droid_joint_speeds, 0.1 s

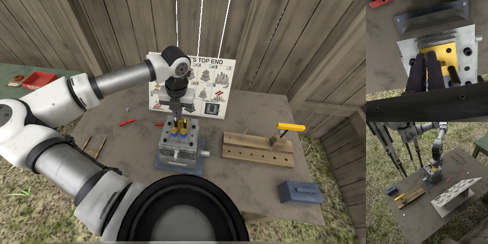R joints -67 97 85 127 81 89 129, 618 21 224, 0 0 -100, -15 -99 0, 5. Torso joints 664. Base. Head 0 54. Camera 242 0 696, 59 0 -81, 0 -100 0

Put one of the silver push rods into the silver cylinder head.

[0.00, 0.00, 0.00, 0.00, 0.00, 0.00, 0.00, 0.86, 0.000, 0.000, 0.000, 0.00, 0.00, 0.00]
